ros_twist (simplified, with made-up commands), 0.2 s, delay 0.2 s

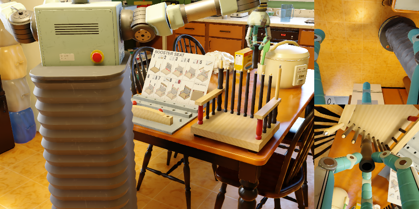R 256 -693 403, 0 0 -100, 53 85 0, 21, tips 0 -18 146, 16 9 146, -16 10 146. L 511 253 465, 0 0 -100, 0 -100 0, 142, tips 0 82 147, 71 -41 147, -71 -41 147. Base. Camera -1219 -295 712, 93 2 -36, 2 -100 -2

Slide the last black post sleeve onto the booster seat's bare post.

right_twist: {linear: {x: -0.048, y: -0.127, z: 0.013}, angular: {x: 0.02, y: 0.02, z: -0.02}}
right_gripper: {position: 0.006}
right_thumb: {thumb_x: 0.000, thumb_y: 0.000, thumb_z: 0.000}
right_index: {index_x: 0.000, index_y: 0.000, index_z: 0.000}
right_middle: {middle_x: 0.000, middle_y: 0.000, middle_z: 0.000}
left_twist: {linear: {x: 0.000, y: 0.000, z: 0.000}, angular: {x: 0.00, y: 0.00, z: 0.00}}
left_gripper: {position: 0.142}
left_thumb: {thumb_x: 0.000, thumb_y: 0.000, thumb_z: 0.000}
left_index: {index_x: 0.000, index_y: 0.000, index_z: 0.000}
left_middle: {middle_x: 0.000, middle_y: 0.000, middle_z: 0.000}
cmd_vel: {linear: {x: 0.000, y: 0.000}, angular: {z: 0.00}}
